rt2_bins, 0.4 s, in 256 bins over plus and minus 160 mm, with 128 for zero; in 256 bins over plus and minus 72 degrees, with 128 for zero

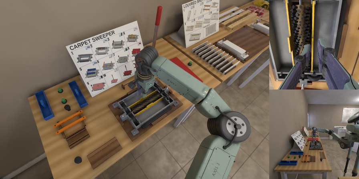R 741 -74 91, 0 -1 -100, 93 37 -1, 14. Base. Camera 371 85 694, 55 -17 -82, -26 -96 2

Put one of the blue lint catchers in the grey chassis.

0 142 185 149 128 128 178 218 128 128 128
